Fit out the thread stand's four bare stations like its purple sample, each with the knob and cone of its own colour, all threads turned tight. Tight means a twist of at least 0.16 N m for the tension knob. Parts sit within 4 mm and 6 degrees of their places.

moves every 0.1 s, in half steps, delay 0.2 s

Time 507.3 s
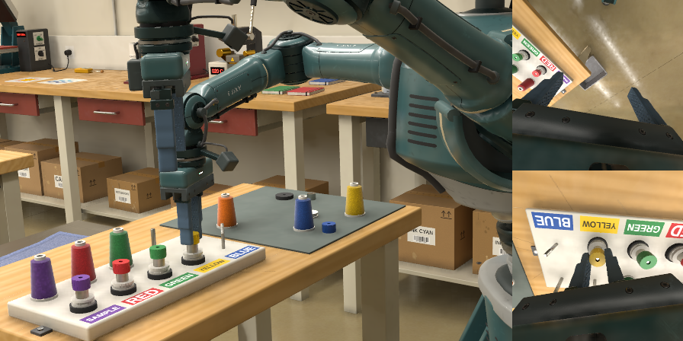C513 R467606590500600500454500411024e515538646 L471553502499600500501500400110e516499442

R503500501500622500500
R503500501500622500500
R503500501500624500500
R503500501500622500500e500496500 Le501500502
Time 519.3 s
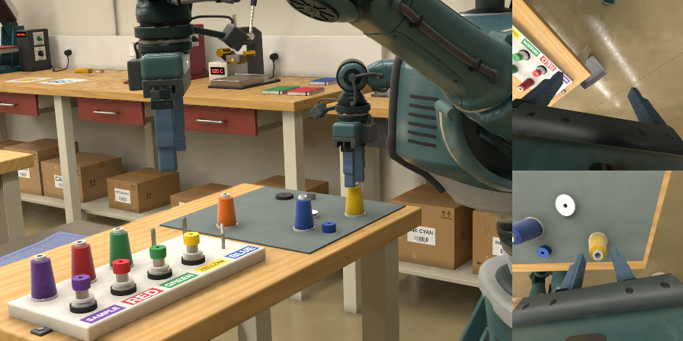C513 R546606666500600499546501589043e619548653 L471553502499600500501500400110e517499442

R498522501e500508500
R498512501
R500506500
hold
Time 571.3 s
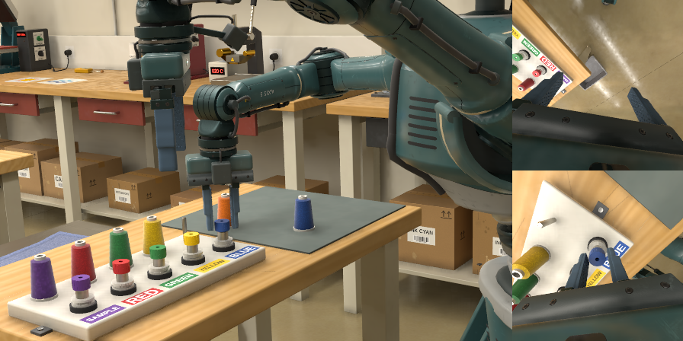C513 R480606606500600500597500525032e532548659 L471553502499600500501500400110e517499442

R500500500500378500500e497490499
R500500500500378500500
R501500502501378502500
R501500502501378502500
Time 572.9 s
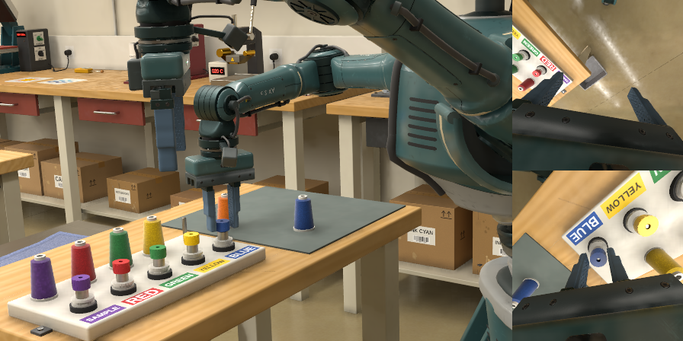C513 R480606606500600500416500445032e532546659 L471553502499600500501500400110e517499442

R499500498500378500500
R499500498500378500500
R500500500500382500500
R502500499501400502500
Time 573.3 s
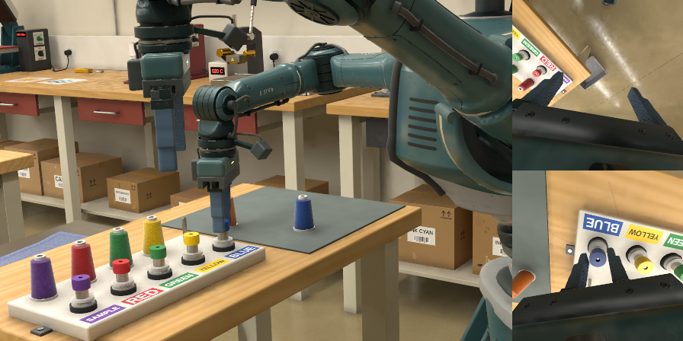C513 R480606606500600500489500401032e532545659 L471553502499600500501500400110e517499442

R502500499501430502468
R500500500500484500500e496492498
R500500500500538500500
R500500500500584500500
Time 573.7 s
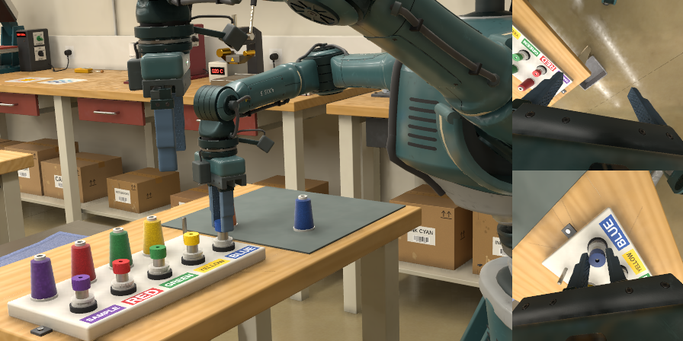C513 R480606606500600500548500412026e532546659 L471553502499600500501500400110e517499442

R500500500499608498500
R500500500499618498500
R500500500500622500500
R501500502500622500500
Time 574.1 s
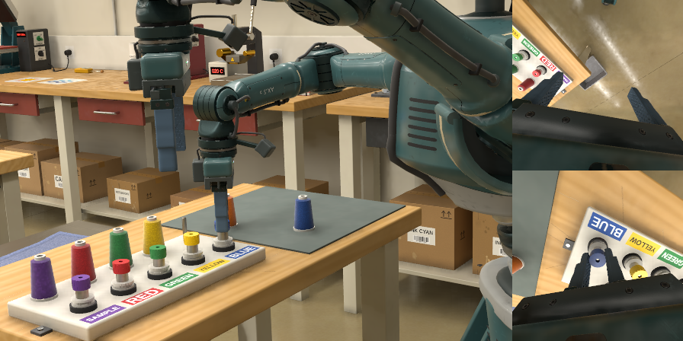C513 R480606606500600500489500401025e532545659 L471553502499600500501500400110e517499442

R501500502500622500500e500496500
R501500502500622500500
R501500502500622500500
R501500502500622500500
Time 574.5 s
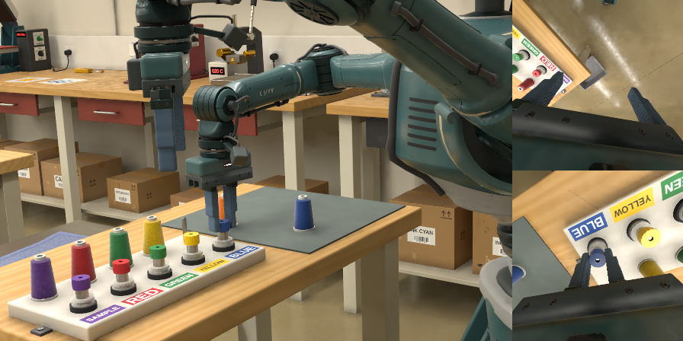C513 R480606606500600500417500444025e532546659 L471553502499600500501500400110e517499442

R503498501500622500500
R503498501498622501500
R503498501498622501500e504496502
R503498501500622500500
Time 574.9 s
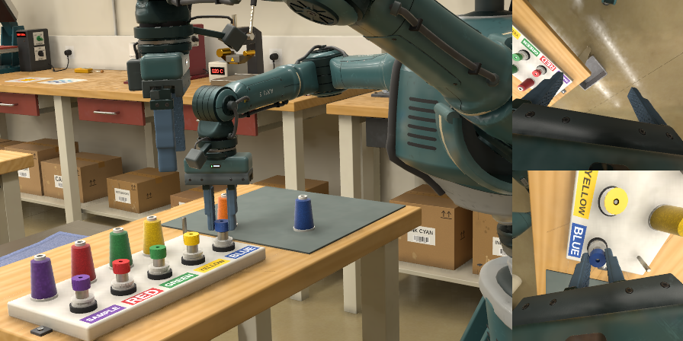C513 R480607606500600500404500528025e532547659 L471553502499600500501500400110e517499442

R503498501499622498500
R504498500499622498500
R504498500499622498500
R504498500499620498500
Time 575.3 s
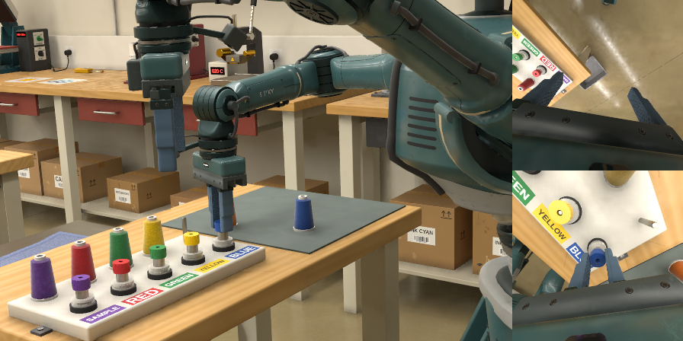C513 R480607606500600500459500591025e532547659 L471553502499600500501500400110e517499442

R503498498499622498500e501496502
R503498498499622498500
R503498498499622498500
R503498498497620499500
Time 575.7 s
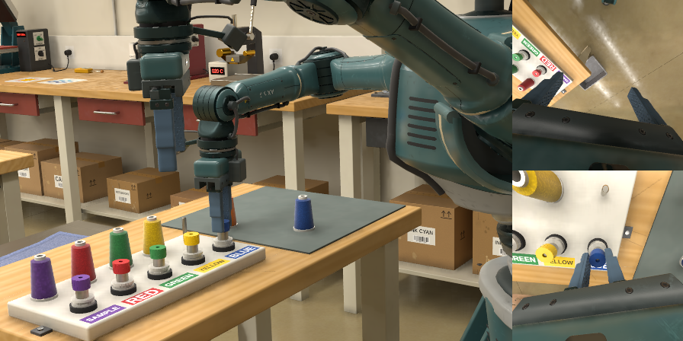C513 R480607606500600500544500590025e532547659 L471553502499600500501500400110e517499442

R503498498497620499500
R501498497499622498500e501500502
R501498497499618498500
R501498497500600500500
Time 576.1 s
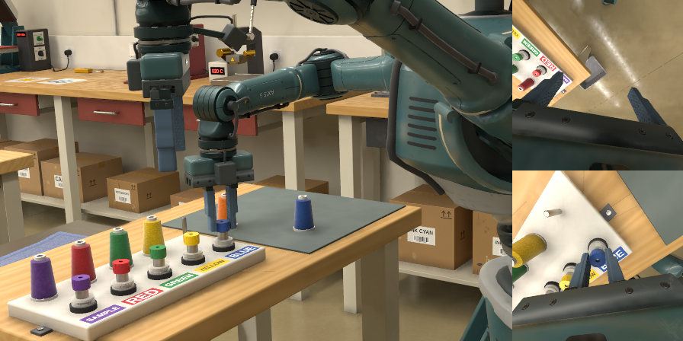C513 R480607606500600500597500525025e532548659 L471553502499600500501500400110e517499442

R501498497500576500500
R501498497498542501500
R501498497498516501500
hold
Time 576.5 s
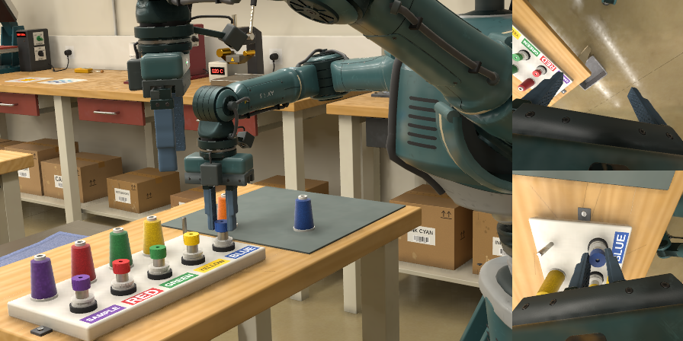C513 R480607606500600501592500461025e532548659 L471553502499600500501500400110e517499442

hold
R501498497500472500510
R501498497500442500507
R500498500500410500500e502490503
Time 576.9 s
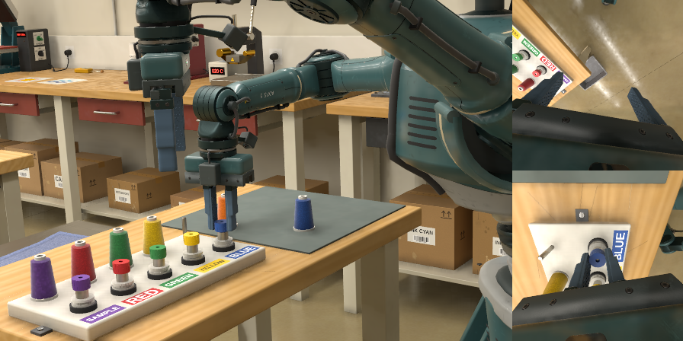C513 R480607606500600500591500459025e532549659 L471553502499600500501500400110e517499442

R501500502500390500500
R500500500500380500500
R500500500500380500500
R500500500500378500500
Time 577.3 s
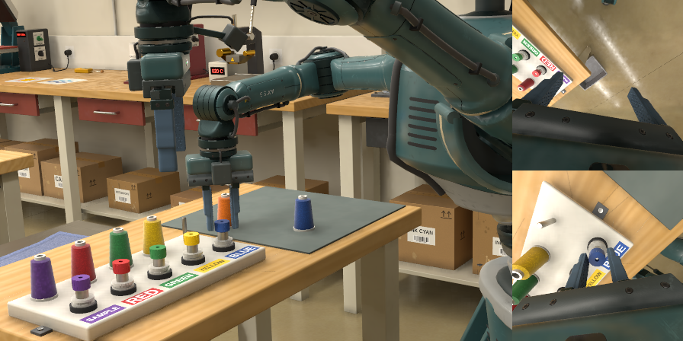C513 R480606606500600500597500525032e532547659 L471553502499600500501500400110e517499442

R501500502500378500500
R500500500500378500500
R500500500500378500500e501494502
R500500500500378500500
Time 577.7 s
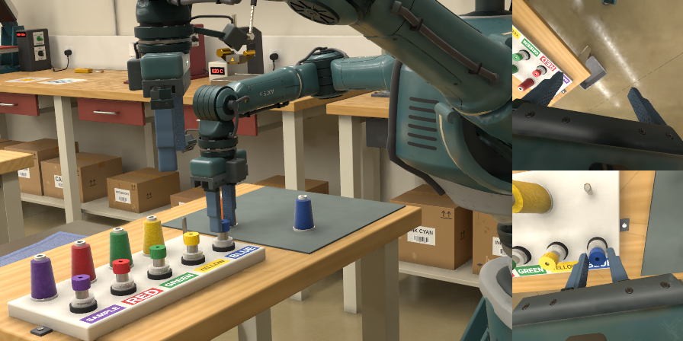C513 R480606606501600500543500590032e532548659 L471553502499600500501500400110e517499442

R501500502500380500500
R501500502500380500500
R498500501498378501500
R498500501498378501500e501490502
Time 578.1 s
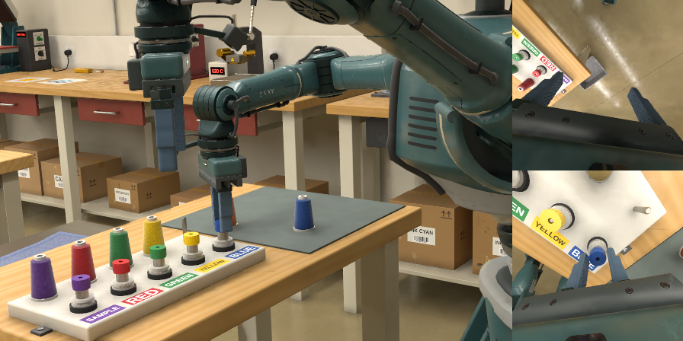C513 R480606606501600500450500586032e532547659 L471553502499600500501500400110e517499442

R500500500500378500500
R500500500501378502500
R500500500500378500500
R500500500500378500500
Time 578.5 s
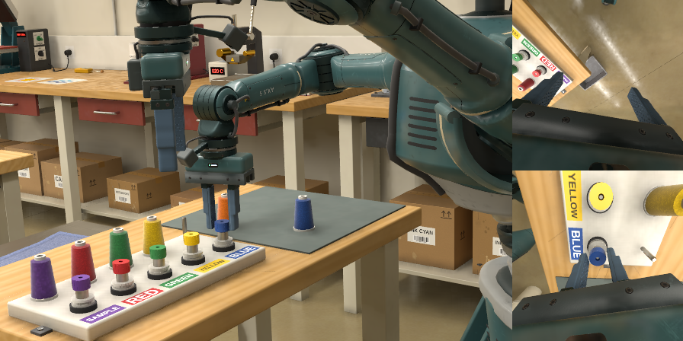C513 R480606606501600500404501528032e532546659 L471553502499600500501500400110e517499442

R500500500500378500500
R500500500500378500500
R498500501500378500500e496494498
R499500498500378500500
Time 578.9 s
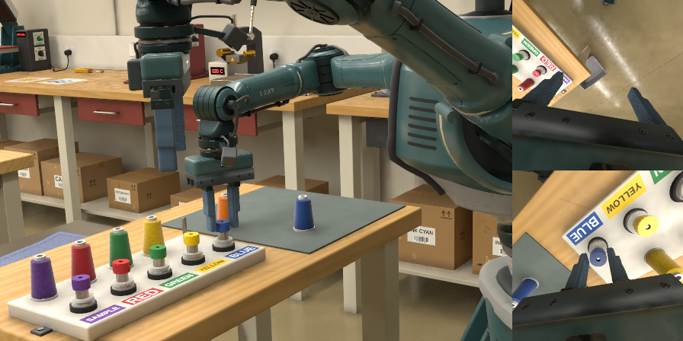C513 R480606606500600500417500444032e532546659 L471553502499600500501500400110e517499442

R499500498501378502500
R500500500501378502500
R500500500500384500500
R500500500500402500500
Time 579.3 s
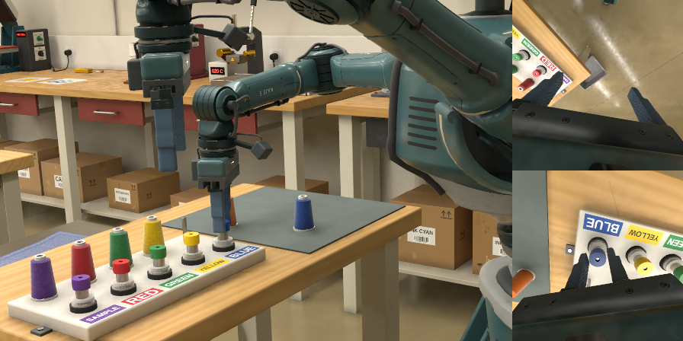C513 R480606606500600500490500401032e532545659 L471553502499600500501500400110e517499442

R500500500500428500468
R500500500500482500500e501494502
R500500500500538500500
R500500500500584500500
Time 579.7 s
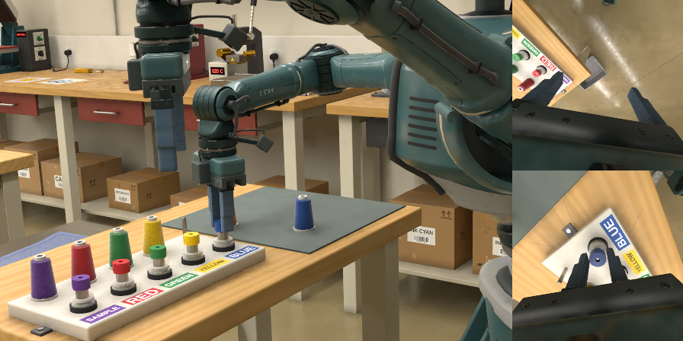C513 R480606606500600500549500413026e532546659 L471553502499600500501500400110e517499442

R500500500500610500500
R500500500500620500500
R501500502500622500500e500498500
R501500502500622500500
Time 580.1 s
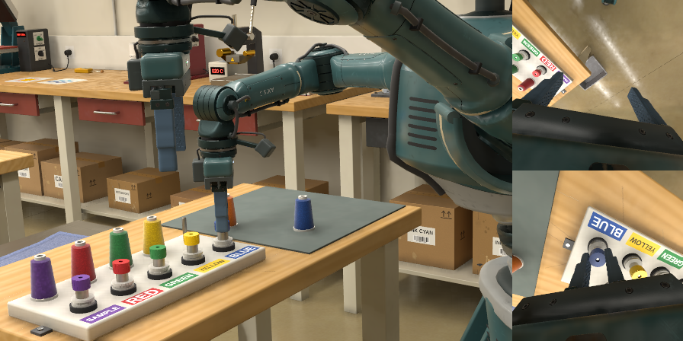C513 R480606606500600500489500401024e532546659 L471553502499600500501500400110e517499442

R501500502499622498500
R501500502499622498500
R501500502500622500500
R501500502500622500500e500496500
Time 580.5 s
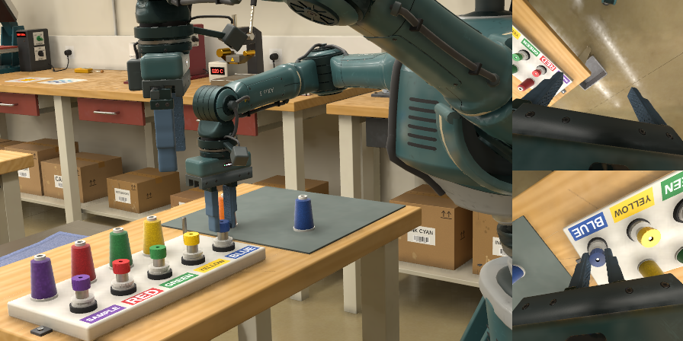C513 R480606606500600500417500444024e532546659 L471553502499600500501500400110e517499442

R503500501500622500500
R503500501500622500500
R503498501499622498500
R503498501499622498500
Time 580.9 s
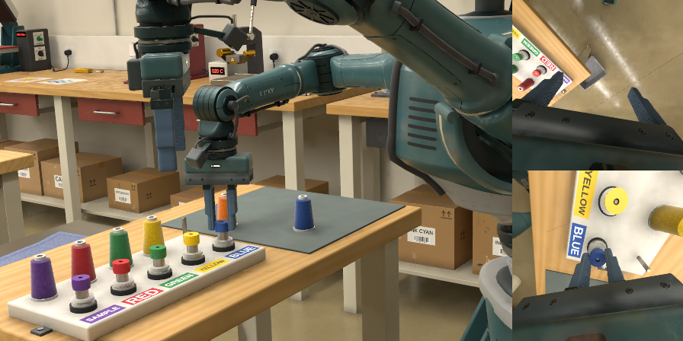C513 R480607606500600500404500528024e532546659 L471553502499600500501500400110e517499442

R503498501500622500500
R503498501500622500500e500498500
R503498501499622498500
R502498499499622498500
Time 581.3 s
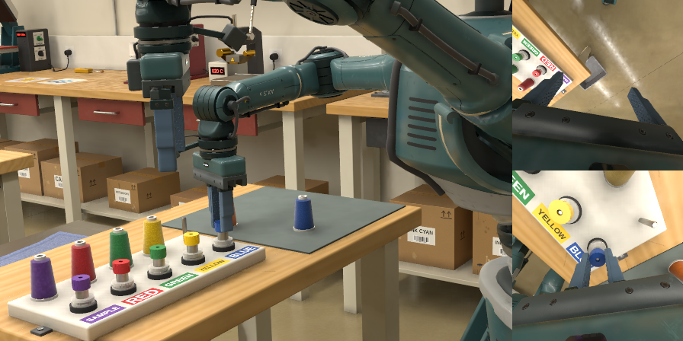C513 R480607606500600500459500591024e532547659 L471553502499600500501500400110e517499442

R502498499499622498500
R502498499500622500500
R502498499500622500500e500498500
R502498499499620498500
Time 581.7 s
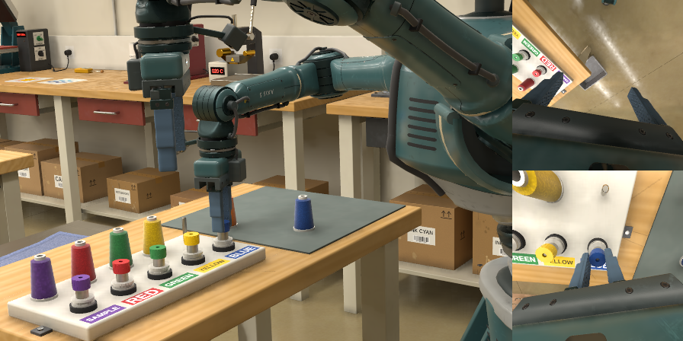C513 R480607606500600500544500590024e532548659 L471553502499600500501500400110e517499442

R502498499497622499500
R502498499500622500500
R502498499500618500500e501496502
R501498497500600500500
